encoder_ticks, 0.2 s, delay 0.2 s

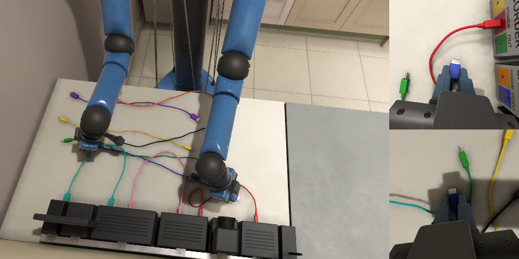R joints -3 21 86 -25 -103 79, 573 -280 25, 6 -42 -91, -99 -13 -1, 18. L joints -7 40 54 -25 -91 81, 681 232 26, 11 41 -91, 97 -26 0, 18. Torso joints 683. Base. Camera 849 99 888, -41 -1 -91, -11 99 3
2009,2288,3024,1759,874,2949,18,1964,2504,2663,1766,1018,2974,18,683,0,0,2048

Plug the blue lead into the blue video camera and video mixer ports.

1991,2174,3227,1749,849,2790,0,1968,2448,2818,1784,987,2798,0,683,0,0,2048
